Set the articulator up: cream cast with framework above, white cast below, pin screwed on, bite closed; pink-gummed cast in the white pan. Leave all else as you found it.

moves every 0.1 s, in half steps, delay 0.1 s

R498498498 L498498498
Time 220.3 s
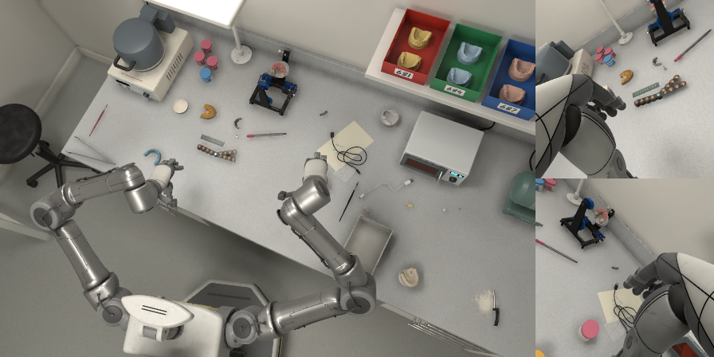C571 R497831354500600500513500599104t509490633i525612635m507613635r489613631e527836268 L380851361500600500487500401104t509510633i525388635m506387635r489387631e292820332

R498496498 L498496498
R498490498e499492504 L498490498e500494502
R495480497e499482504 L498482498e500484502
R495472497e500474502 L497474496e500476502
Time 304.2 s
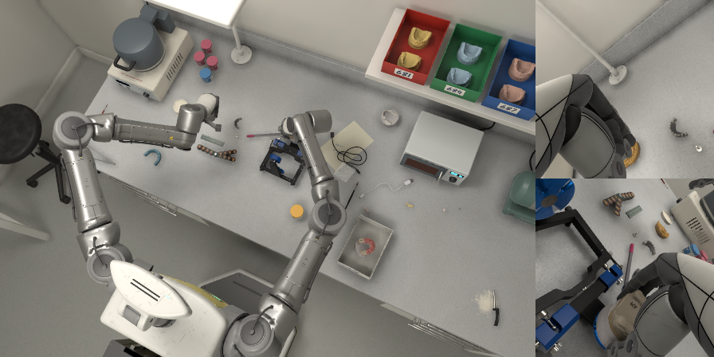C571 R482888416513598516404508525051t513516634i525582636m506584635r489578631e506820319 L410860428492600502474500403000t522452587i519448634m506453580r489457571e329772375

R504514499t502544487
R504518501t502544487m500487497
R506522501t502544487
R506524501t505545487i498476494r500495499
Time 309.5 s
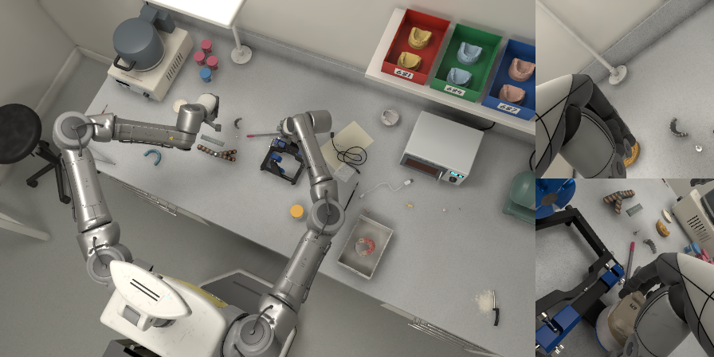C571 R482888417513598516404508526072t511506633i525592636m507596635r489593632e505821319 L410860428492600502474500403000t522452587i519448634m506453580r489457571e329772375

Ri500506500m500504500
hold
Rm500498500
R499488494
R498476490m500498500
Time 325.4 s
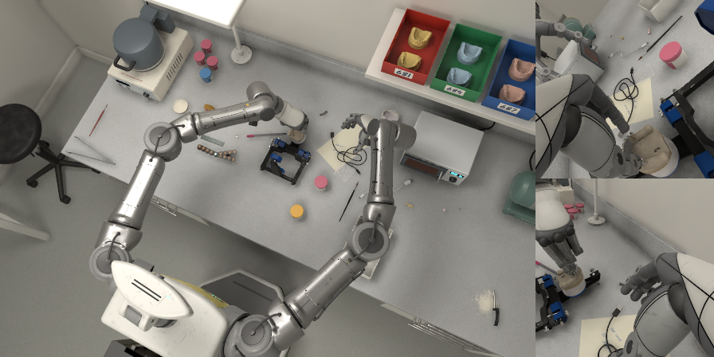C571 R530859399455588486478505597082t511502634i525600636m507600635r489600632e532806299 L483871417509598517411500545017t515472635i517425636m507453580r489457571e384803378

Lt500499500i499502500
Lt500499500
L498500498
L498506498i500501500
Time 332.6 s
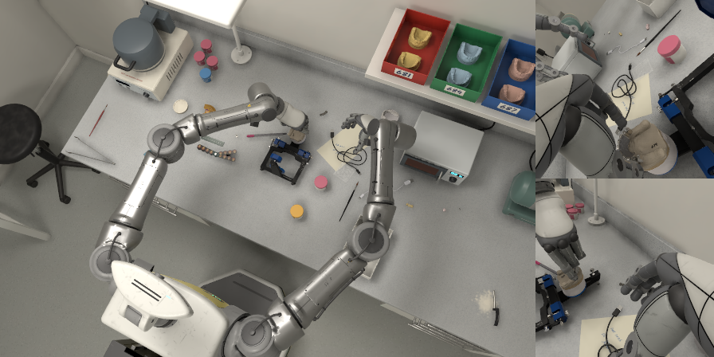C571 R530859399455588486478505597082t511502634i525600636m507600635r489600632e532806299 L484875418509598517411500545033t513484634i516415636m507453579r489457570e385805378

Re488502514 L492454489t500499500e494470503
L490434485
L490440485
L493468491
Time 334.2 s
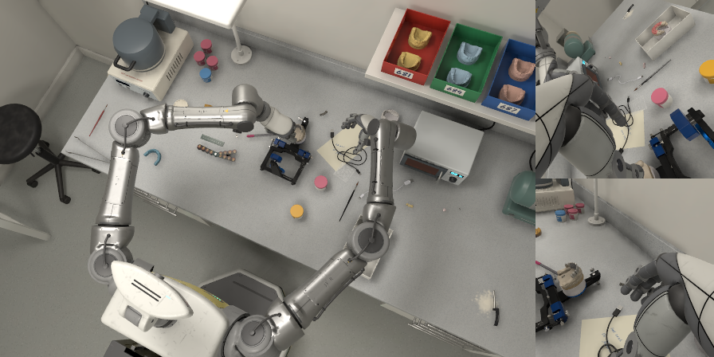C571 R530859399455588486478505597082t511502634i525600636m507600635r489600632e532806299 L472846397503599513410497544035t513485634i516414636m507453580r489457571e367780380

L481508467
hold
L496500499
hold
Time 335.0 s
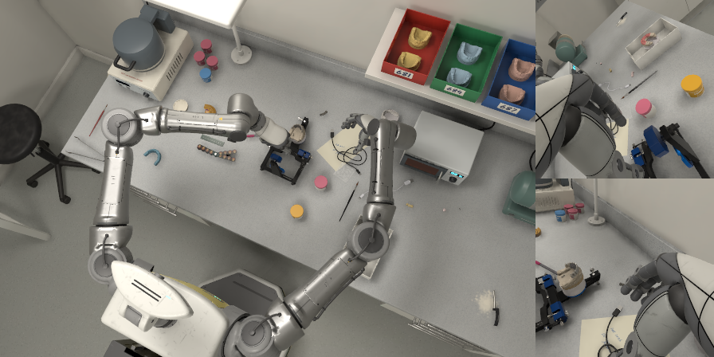C571 R530859399455588486478505597082t511502634i525600636m507600635r489600632e532806299 L467849388500600506411498545035t513485634i516414636m507453580r489457571e363778380

L489538483e503532506
L497534494496502501500e513526504
L499524496e511520502
L500510498e506514501
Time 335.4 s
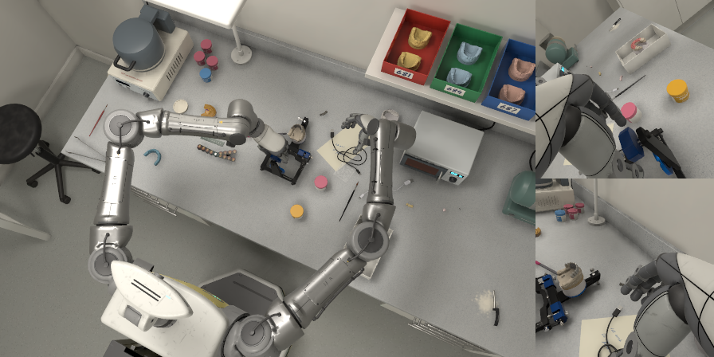C571 R530859399455588486478505597082t511502634i525600636m507600635r489600632e532806299 L465857384499600500412499547035t513485634i516414636m507453580r489457571e361783381

L498502498e506510501
Le506508501
Lt500498500i500502500
Lt501495500i500505500
hold
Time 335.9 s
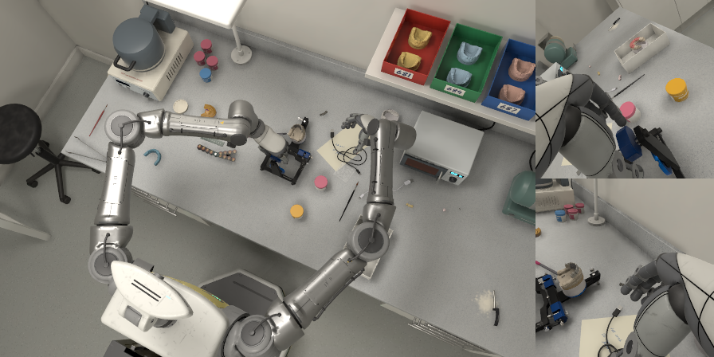C571 R530858399456588486478505597082t511502634i525600636m507600635r489600632e532806299 L465858384499600500412499547035t513484634i516414636m507453580r489457571e362784381

Li500505500
Lt500497500i500506500
Lt500497500i500506500
Lt501496500i500506500
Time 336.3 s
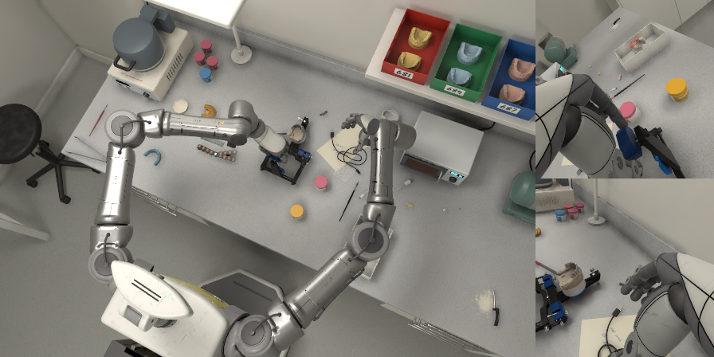C571 R530859399455588486478505597082t511502634i525600636m507600635r489600632e532806299 L466858384499600500412499547027t514480634i516420636m507453580r489457571e362784381

Lt501495500i500506500
Lt501495500i500501500
Lt501495500
Lt501491498i502512497
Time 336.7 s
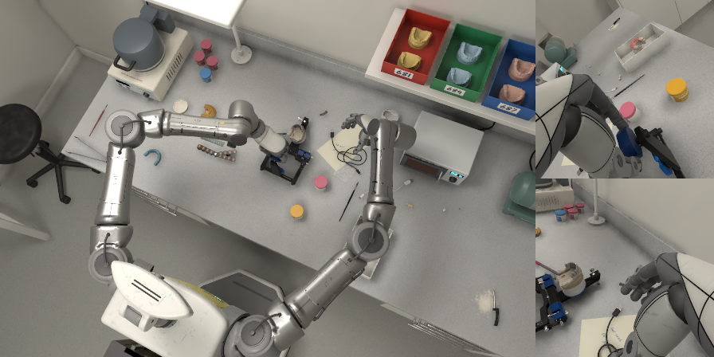C571 R530859399455588486478505597082t511502634i525600636m507600635r489600632e532806299 L466858384499600500412500547021t514476635i516424636m507453580r489457571e362784381

Lt503473492i505531490m500500497r500500497
Lt505458482i508545479
Lt506454479i508547476m500500496r500500497
L495500497t506453478i508547476m500500497r500500497
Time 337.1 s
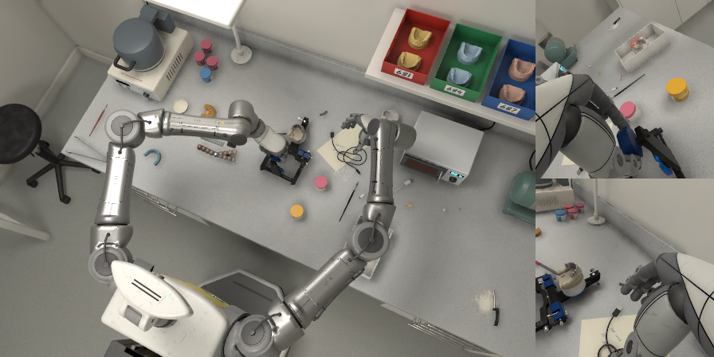C571 R530859399455588486478505597082t511502634i525600636m507600635r489600632e532806299 L466858384499600500412499547017t515473634i517426635m507453577r489456569e362784381

L490506502t506454478m500500497r500500497
L486514504t506455479m500500497r500500497
L486514502t505458480i509550475m500500497r500499497
Lt505460481i510552474m500500497r500499497
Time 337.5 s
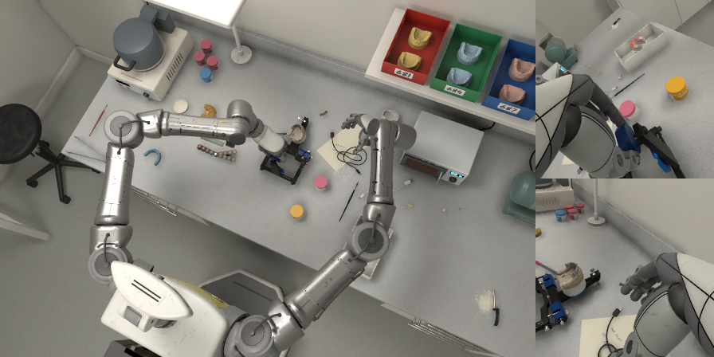C571 R530858399455588486478504597082t511502634i525600636m507600635r489600632e532806299 L465858385500600500412500547015t516469633i516421635m507453573r489456565e361785382

Lt504461482i510553474m500500497r500499497
Lt504461482m500500497r500499497
Lt504461482m500499497
L488510490t504462482r500499499
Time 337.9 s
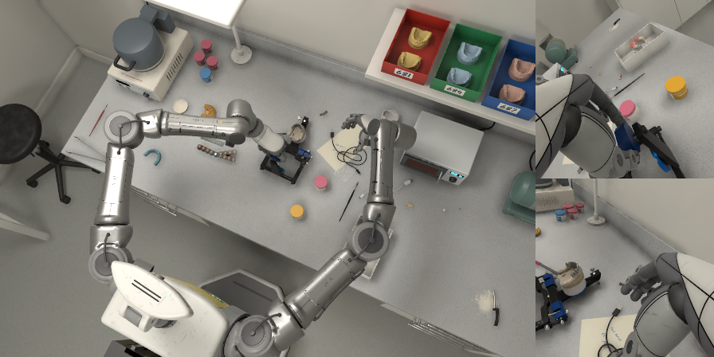C571 R530859399455588486478504597082t511502634i525600636m507600635r489600632e532806299 L464858385501600500412500548015t516468633i516421635m507453569r489455561e360785382

L483510480500498500500t504462482m500499499r500499499
L477510469502498500500t504461482
L474512462t504461482e488486498
L471514456504500501500t503462482e485480496
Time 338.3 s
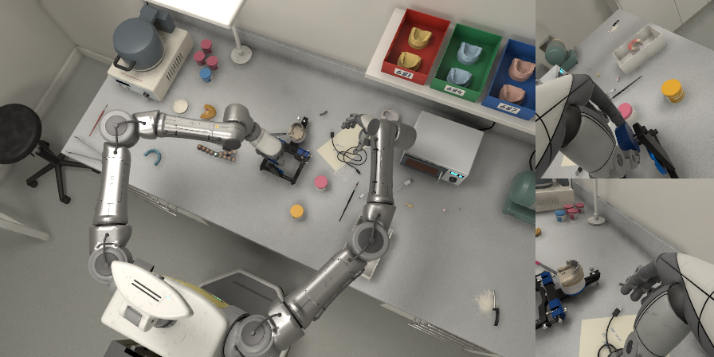C571 R530859399455588486478505597082t511502634i525600636m507600635r489600632e532806299 L462858381502600501412501547015t516468633i516421635m507452568r489454560e358784382

L468518450504498499500t503462482e481482497
L465520447504498499500t503462482e481484497
L465524447t503462482e487484496
L468526448502500502500t503462482
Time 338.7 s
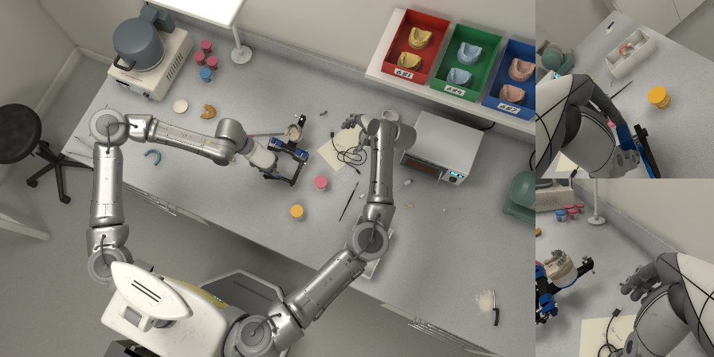C571 R530858399455588486478504597082t511502634i525600636m507600635r489600632e532806299 L457860372503600505412500547015t516468633i515421634m507452568r489454560e353778380

L468528450502500500500t503462482
L470532452502498500500t503462482
L470534454502498500500t502462482
L470538454504500499500t502462482
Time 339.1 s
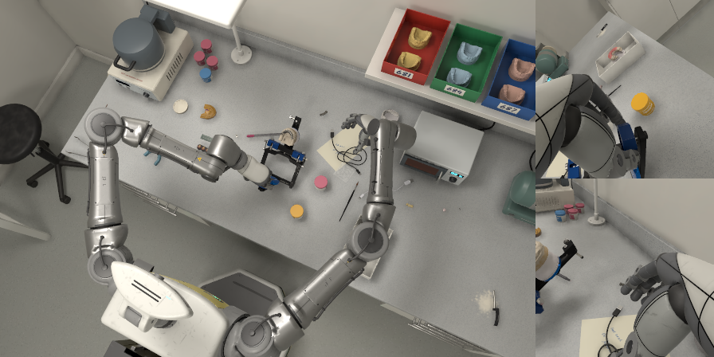C571 R530858399455588486478505597082t511502634i525600636m507600635r489600632e532806300 L452865362504600507412500547015t516468633i515421634m507452568r489454560e351774379

L473540456t502462482
L473542458502500500500t502462482
L475544459502500500500t502462482
L478546463504500497500t502462482
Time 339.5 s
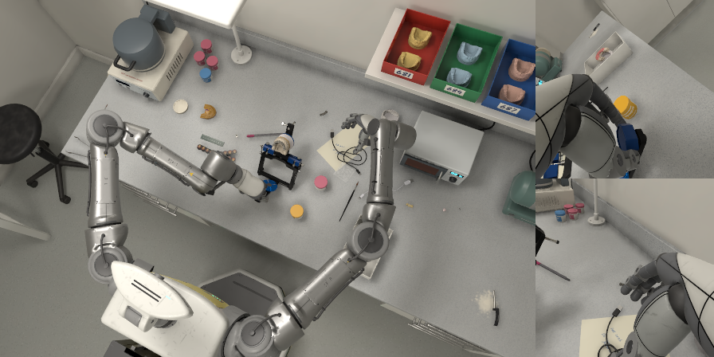C571 R530859399455588486478505597082t511502634i525600636m507600635r489600632e532806299 L447872354505599510412500547016t516468633i515421634m507452568r489454560e347782381

L481548467504500497500t502462482
L483548470t501462482
L485548472502500500500t501462482e496558503
Re489504510 L488542478504500499500t501462482i510554474e496552501
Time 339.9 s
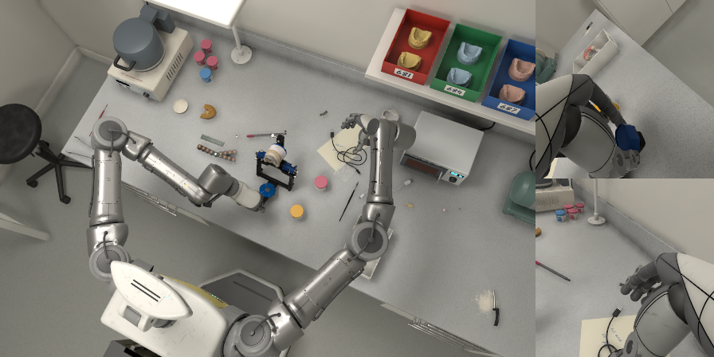C571 R530858399456588486478505597082t511502634i525600636m507600635r489600632e532806299 L444882348507599512412500547016t516468633i515421634m507452568r489454560e343797383

L491536483t501462482e498546498
L494526489502500498500t501462482e498534498
L494522491t501462482
L495520493t501462483
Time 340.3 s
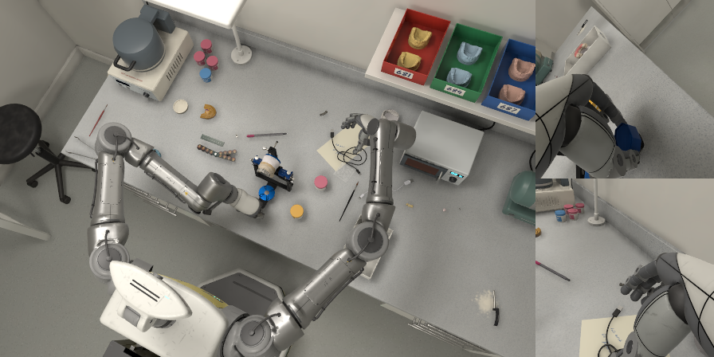C571 R530859399456588486478505597082t511502634i525600636m507600635r489600632e532806299 L442889345508599514411500547016t516468633i516421635m507452568r489454560e341808382

L497516494502502500500t501462483
L497516494t501462483
L499512496t501462482
L500506498t500462482
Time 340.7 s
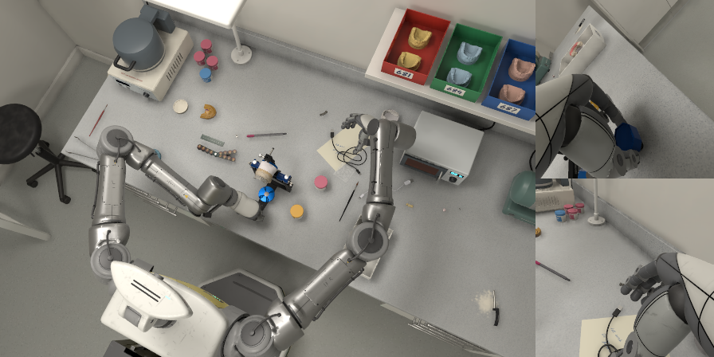C571 R530858399456588486478505597082t511502634i525600636m507600635r489600632e532807299 L442893344509598516412500547016t516468633i516421635m507452568r489454560e340813382

Lt500462482
Lt500462483
Lt500462483
Lt500470488i507543484
Lt499490497i502516497
Lt500501500i500499500
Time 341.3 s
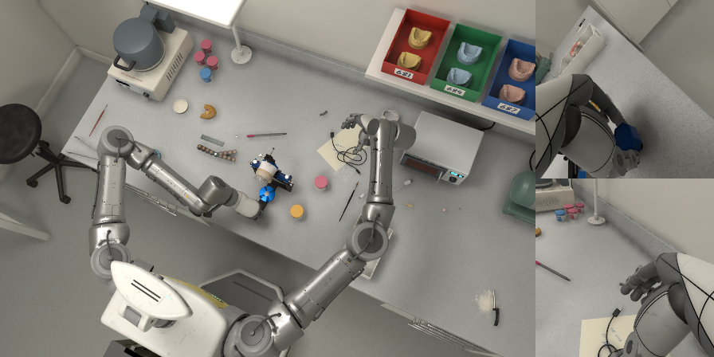C571 R530859399456588486478505597082t511502634i525600636m507600635r489600632e532807299 L442893344509598516412500547016t516468633i516421635m507452568r489454560e340813382

hold
Lt500499500i500498500
Lt500499500i500499500
Lt500502500i501498500
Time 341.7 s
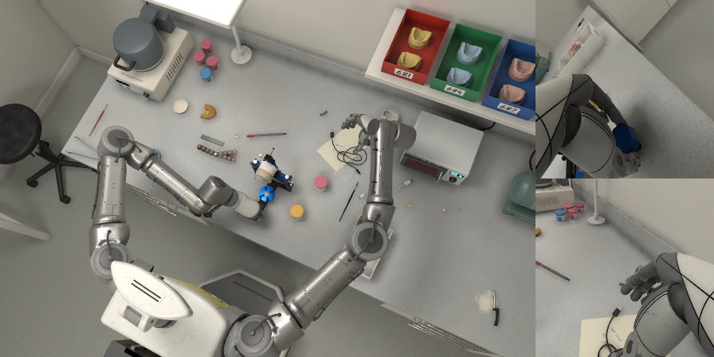C571 R530859399456588486478505597082t511502634i525600636m507600635r489600632e532807299 L442894344508598515412500547019t515471633i515419635m507452568r489454560e341813382

Lt499508500i501493500m500501504r500501503
Lt498516500i501490500m500501507r500502506
Lt498513500i500493500m500502508r500502508
R497498496 Lt499507501m499500507r500502507
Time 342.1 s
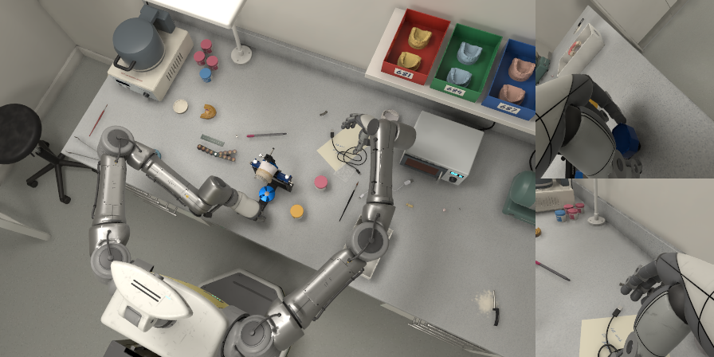C571 R530858399456588486478505597082t511502634i525600636m507600635r489600632e532807299 L442894344508598515412500547033t513481633i516411635m507453573r489455564e341813382

Li500501501m499500505r500501505
L498496498i500502501r500500503
L498484498i500503500m500500502
L497470496i500503500r500500501
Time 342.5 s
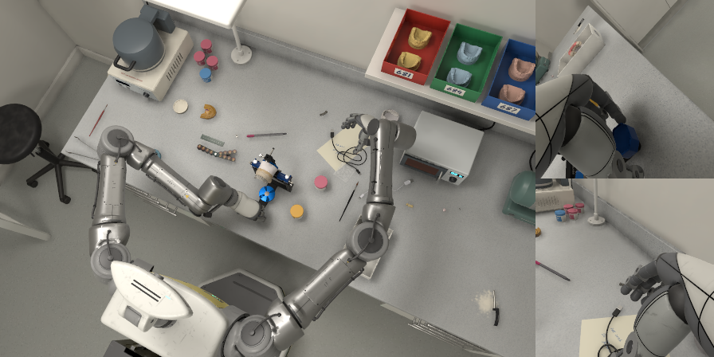C571 R530859399456588486478505597082t511502634i525600636m507600635r489600632e532807299 L442893344508599515412500547037t513485634i516411636m506453579r489457570e341813382

L494454489499496504500
L489444483495494509500
L486448490488490516500
L484458501481484521500
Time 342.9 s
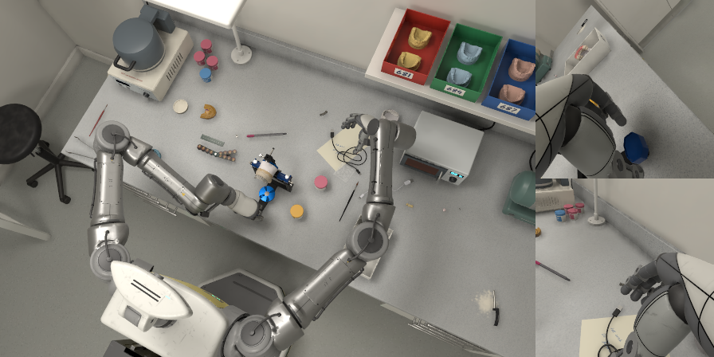C571 R530859399456588486478505597082t511502634i525600636m507600635r489600632e532807299 L440883342504599513411498545036t513485634i516413636m507453580r489457571e341805382

L482464511480480525500
L477468518480480525500
L471472521480480525500
L467474523480478525500
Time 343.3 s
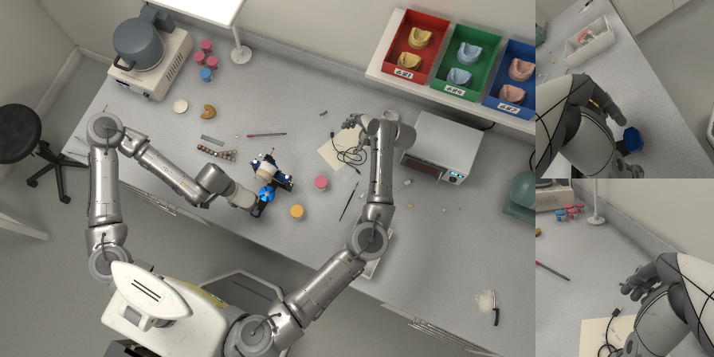C571 R530859399455588486478505597082t511502634i525600636m507600635r489600632e532807299 L435877344486599497406487533036t513485634i516413636m507453580r489457571e344788382

L461478524482476525500
L453484526481476523500e486464490
L446490527479476522500e474482492
L440492530481474519500e460494492
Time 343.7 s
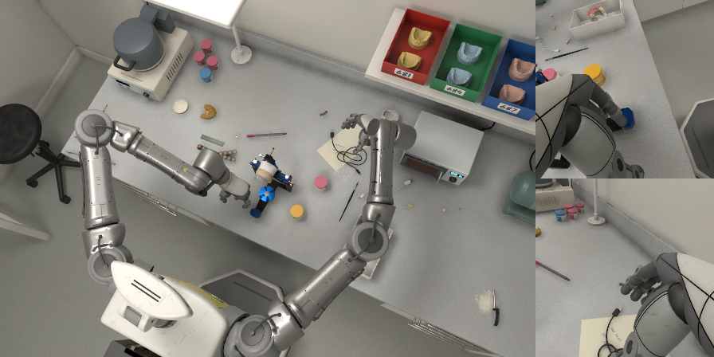C571 R530858399455588486478505597082t511502634i525600636m507600635r489600632e532807299 L426872349471593479405475519036t513485634i516413636m507453580r489457571e342777379

L432496531480472517500e446504490
L422500535480472513500e433510486
L411502536481470507500e416516479
L401502540482470501500e394518468
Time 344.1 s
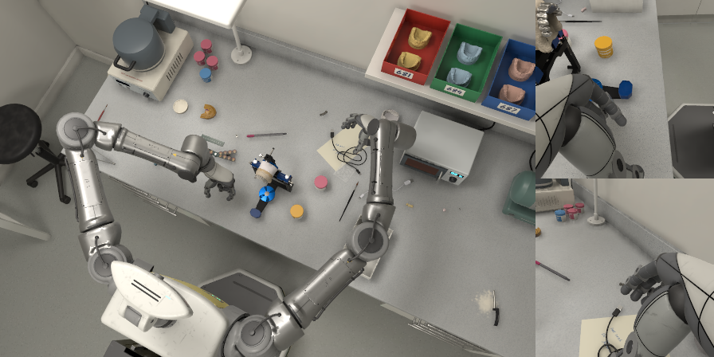C571 R530859399455588486478505597082t511502634i525600636m507600635r489600632e532807299 L411871356468586459406467504036t513485634i516413636m507453580r489457571e329776377

L395502541482472491500e386522457
L395502541485476482500e386526447
L400504536488482474500e396530444
L413512528489488469500e417534450
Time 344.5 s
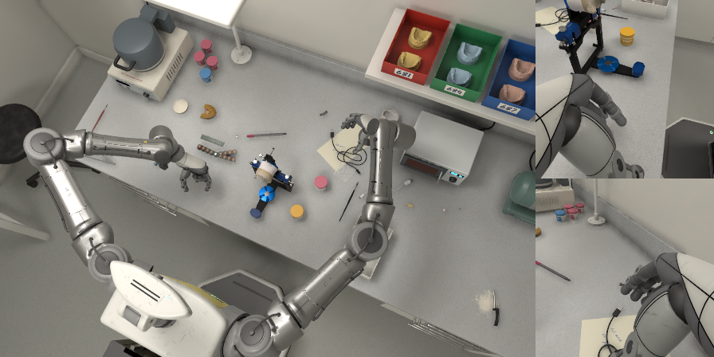C571 R530859399456588486478505597082t511502634i525600636m507600635r489600632e532807299 L390872364486582444404476488036t513485634i516413636m507453580r489457571e305780367

L447528508490492465500
L478540491493496467500
L498530488495500479500
hold
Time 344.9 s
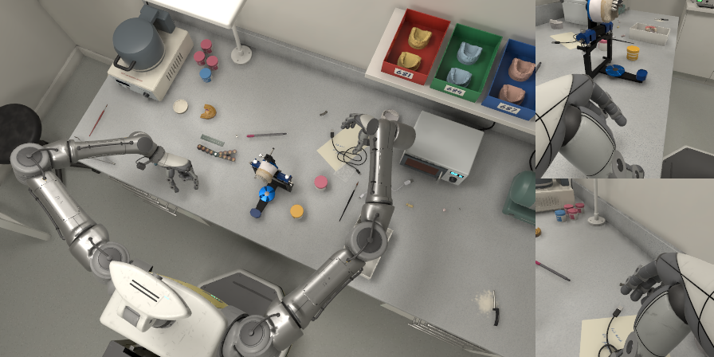C571 R530858399456588486478505597082t511502634i525600636m507600635r489600632e532807300 L381878365509579439401498484035t513485634i516413636m507453580r489457571e291788359

L502500498500500500500
hold
hold
B506496500
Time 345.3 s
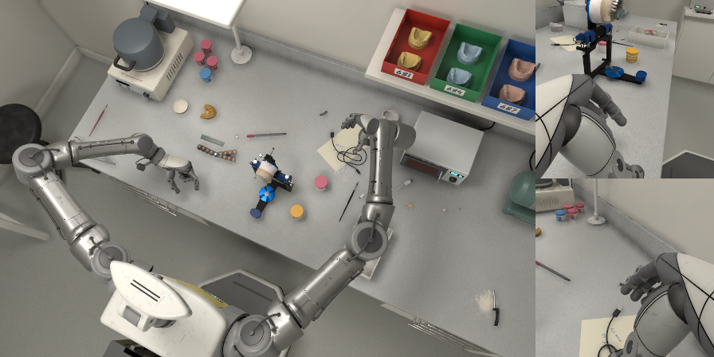C571 R530858399456588486478505597082t511502634i525600636m507600635r489600632e532807300 L381879365510578438401500484035t513485634i516413636m507453580r489457571e290790359

L502498498 B516489500
L506498499 B528482501
B537477501
B542474501
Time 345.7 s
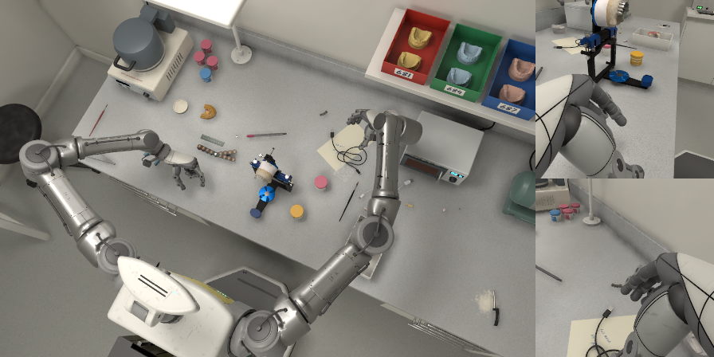C571 R537858404456589486477504597082t511502634i525600636m507600635r489600632e537807304 L389878370510578439401500484035t513485634i516413636m507453580r489457571e297790363

B542473500
B539475501
B533479501
B524485501
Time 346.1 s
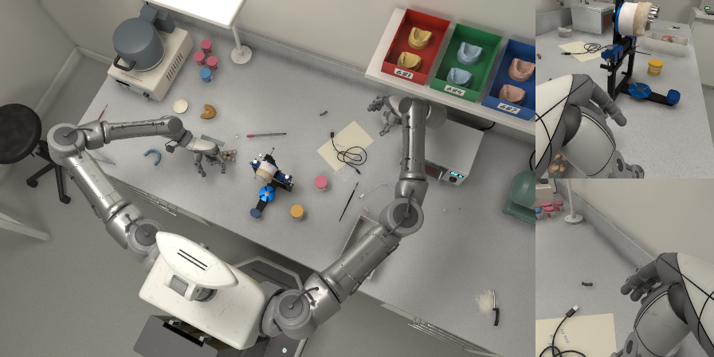C571 R555859416455588485477505597082t511502634i525600636m507600635r489600632e555807315 L407879381509578438401499484035t513485634i516413636m507453580r489457571e314789373

B512492500
hold
hold
hold
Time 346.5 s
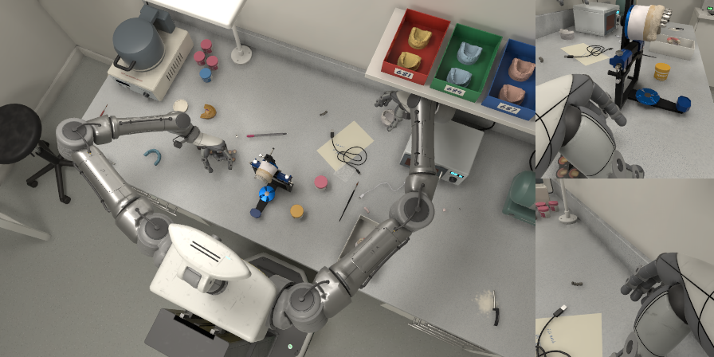C571 R560859419455588485477505597082t511502634i525600636m507600635r489600632e562806318 L411878384509578438401499484035t513485634i516413636m507453580r489457571e320789377

hold
hold
hold
hold
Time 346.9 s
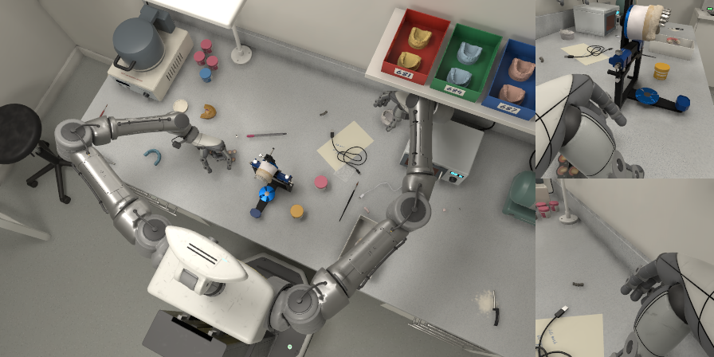C571 R559859419456588485477505597082t511502634i525600636m507600635r489600632e561807319 L411879384510578438401499484035t513485634i516413636m507453580r489457571e320790377

hold
hold
hold
R489500482509504503500t500498500i500502500m500502500r500502500
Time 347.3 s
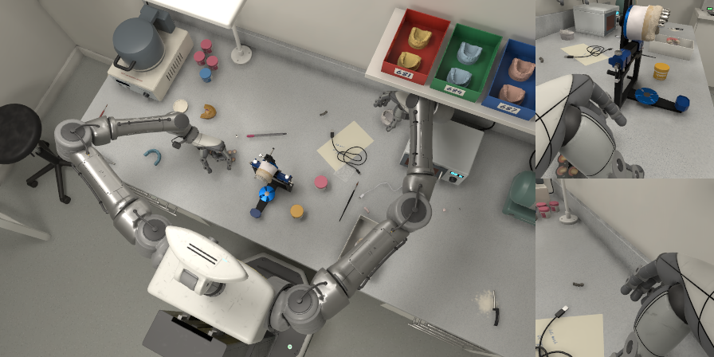C571 R559858419456588485477505597082t511502634i525600636m507600635r489600632e562807319 L411878384510578438401500484035t513485634i516413636m507453580r489457571e320789377

R476506465519506505500
R468532448529510504500
R463560443533512501500
R464582451531512493500e539540415
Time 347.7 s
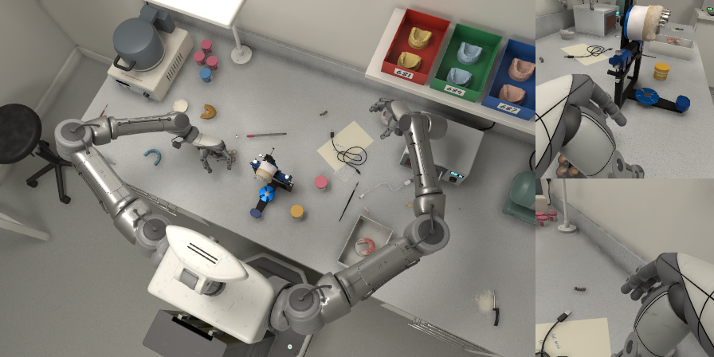C571 R554863413454589501482490598086t510500634i525602636m507602635r489602632e572810304 L411878384510578438401500484035t513485634i516413636m507453580r489457571e320789377

R473586470528512485500e521526444
R497560507525508478500e504510485
R524526539520506473500e490504524
R537498555515506467500
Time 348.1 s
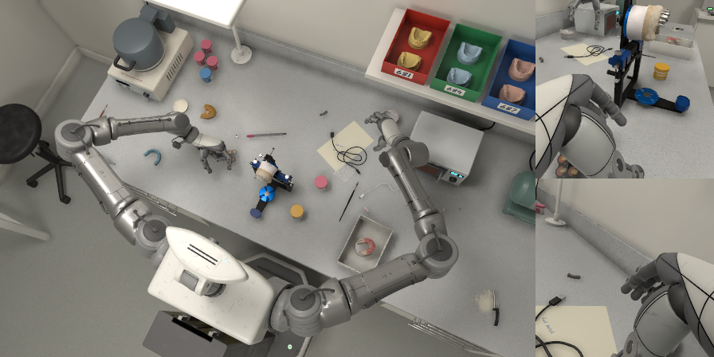C571 R552878411467592522486473595086t510500634i525602636m507602635r489602632e578815291 L411879384510578438401499484035t513485634i516413636m507453580r489457571e320790377

R539484553511504466500
R534476547508502464500
R531474542508500462500
R528478538506500463500
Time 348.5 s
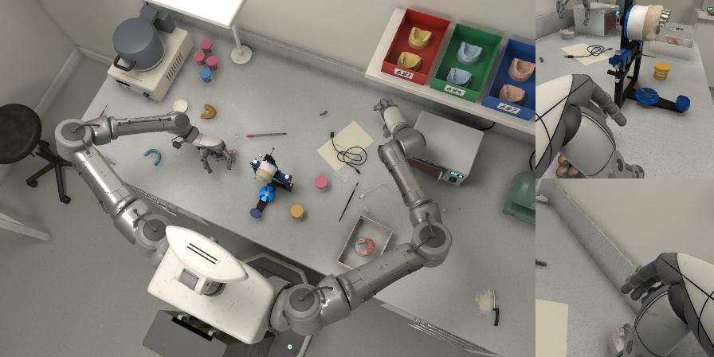C571 R561875423490595529481470594086t510500634i525602636m507602635r489602632e575812298 L411879384510578438401499484035t513485634i516413636m507453580r489457571e320789377

R528480536506498463500
R526482534504498463500
R523484533504496463500
R519486531504494463500
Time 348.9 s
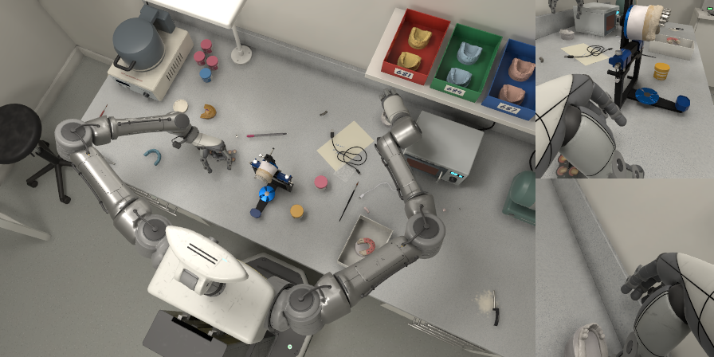C571 R567871431515594532472473592086t510500634i525602636m507602635r489602632e571813304 L411879384510578438401499484035t513485634i516413636m507453580r489457571e320789377

R521490527502494463500
R518504525503494465500
R516516522502496471500
R510516511501498484500
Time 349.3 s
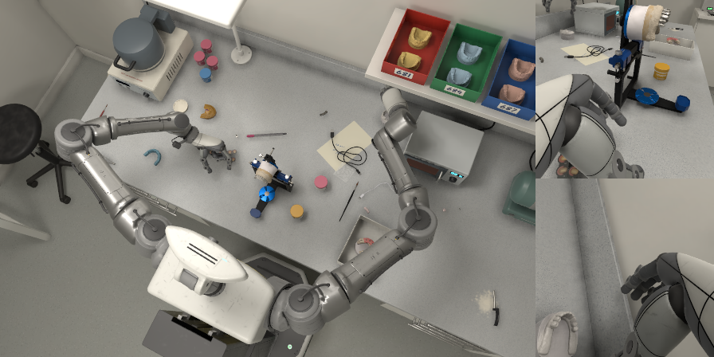C571 R572871438537586534461481590086t510500634i525602636m507602635r489602632e567814310 L411879384510578438401499484035t513485634i516413636m507453580r489457571e320789377

hold
hold
hold
hold
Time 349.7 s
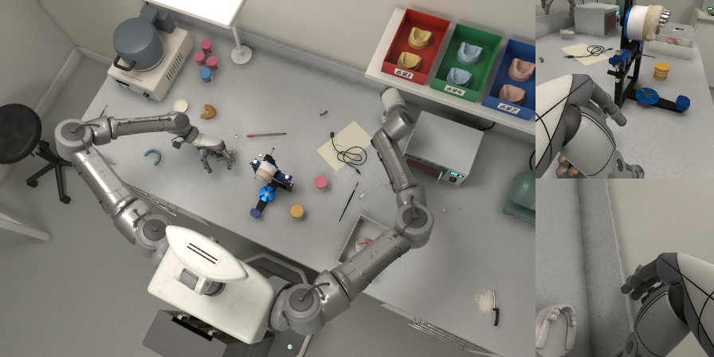C571 R573873439541584535460482590086t510500634i525602636m507602635r489602632e566817312 L411878384510578438401499484035t513485634i516413636m507453580r489457571e320789377

hold
R504500497
R504498497
hold
hold
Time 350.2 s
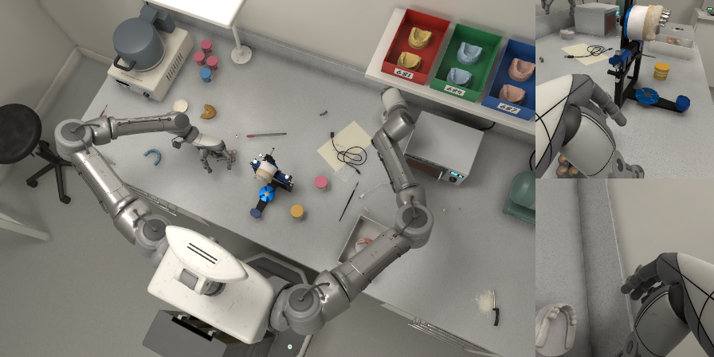C571 R574873439541584535460482590086t510500634i525602636m507602635r489602632e566817312 L411879384510578438401499484035t513485634i516413636m507453580r489457571e320789377

hold
R483526480489506494500
R466552465480512487500
R467568471479512485500
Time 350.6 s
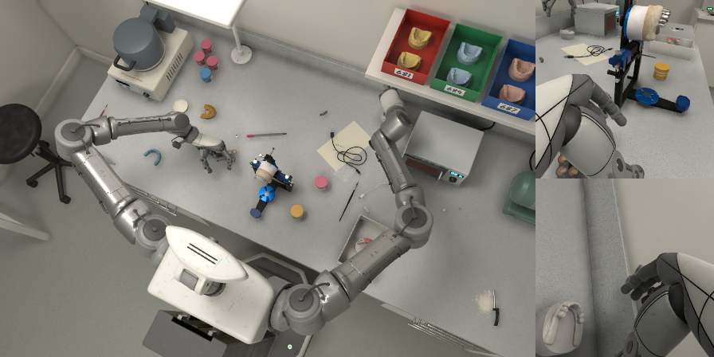C571 R572876436544585529462488592086t510500634i525602636m507602635r489602632e566817312 L411879384510578438401499484035t513485634i516413636m507453580r489457571e320789377

R481570483482510489500e470528531
R493564491489506494500e474526524
R497550496e478530518
R499538496e483526511
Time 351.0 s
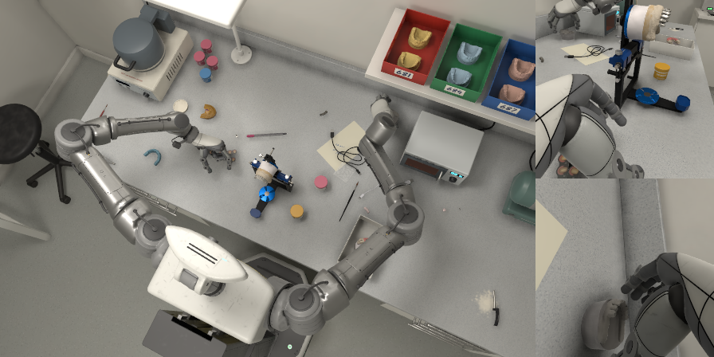C571 R569890433552584518468500595086t510500634i525602636m507602635r489602632e562823315 L411879384510578438401499484035t513485634i516413636m507453580r489457571e320789377

R499528496
R501514496
hold
hold
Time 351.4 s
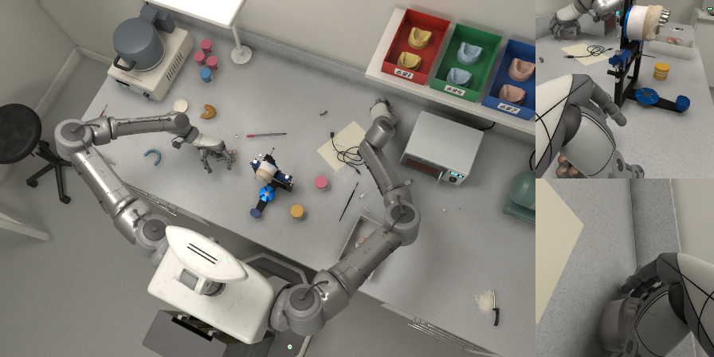C571 R569895433552584518467500595086t510500634i525602636m507602635r489602632e560827316 L411879384510578438401500484035t513485634i516413636m507453580r489457571e320789377

R499498496i500499500m500498500r500499500
Rt501504500i500496500m500495500r500496500
Rm500495500
Ri500496500m500495500r500496500
Rt501504500i500496500m500495500r500495500
Rt501504500i500496500m500495500
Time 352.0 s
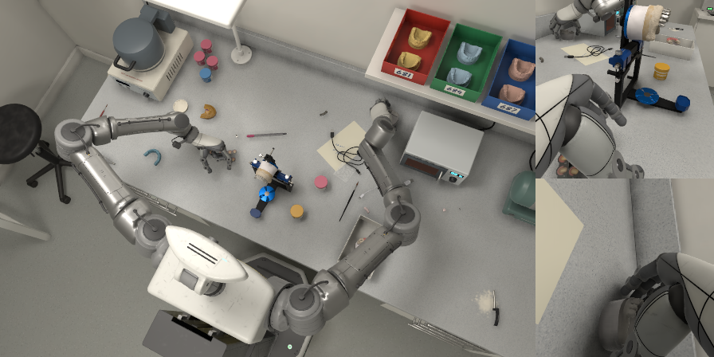C571 R568895433552584518467500595077t511504634i525598636m507597635r489598632e560827316 L411879384510578438401499484035t513485634i516413636m507453580r489457571e320789377

Ri500496500m500495500r500495500
Rt501504500i500495500m500495500r500495500
Rt501504500i500495500m500495500r500495500
Rt501504500i500495500m500495500r500495500
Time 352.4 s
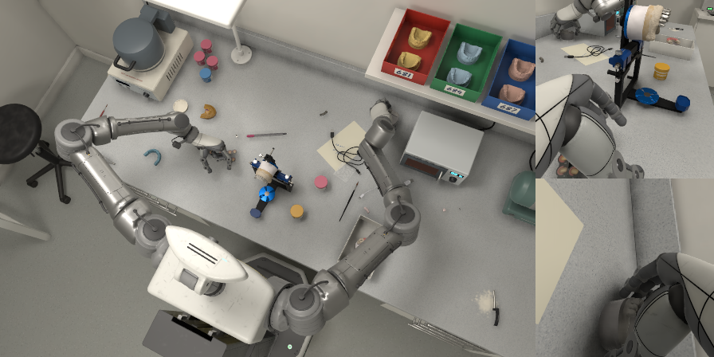C571 R568895433552584518467500595068t512508634i525593636m506591635r489592632e560827316 L411879384510578438401499484035t513485634i516413636m507453580r489457571e320789377

Rt501504500i500495500m500501500r500495500
Rt500499500i500495500r500495500
Rt500499500i500495500r500495500
Rt500499500i500495500r500495500
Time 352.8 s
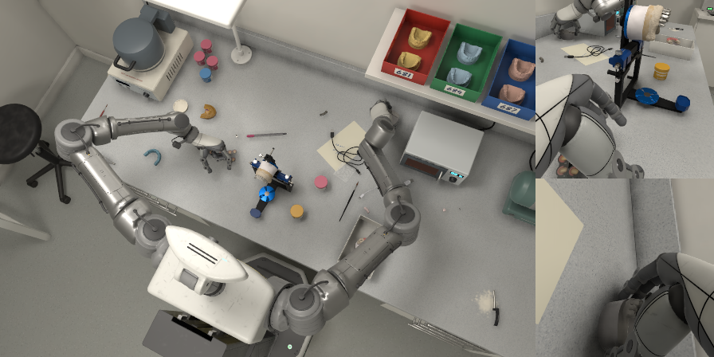C571 R568895433552584518467500595062t512511634i525586636m506590635r489586632e560827316 L411879384510578438401500484035t513485634i516413636m507453580r489457571e320789377

Ri500495500r500500499
Rt500501500i500499500r500499500
Rt501521498i499491498m500495499r500498500
Rt503540493i498481496m500489498r500495500
R500496498t505552485i498473492m500485497r500492499
